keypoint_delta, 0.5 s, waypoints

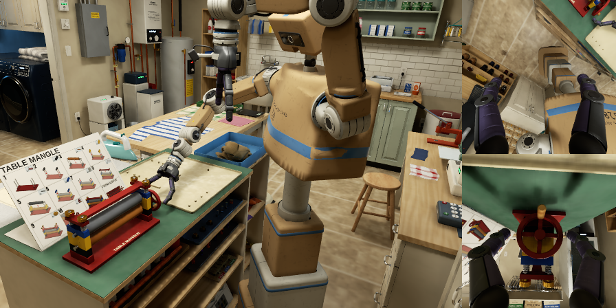R -272 654 1134, -37 61 -70, 88 0 -47, 98, tips 0 -58 146, 0 57 147. L -10 204 809, 0 100 0, -20 0 98, 126, tips 0 75 146, 0 -74 147. Base. Camera 725, 2 38 93, 100 -4 0

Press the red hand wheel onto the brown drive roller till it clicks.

R494500487496500502504500498t500500500i500500500 L499500499 B500500500
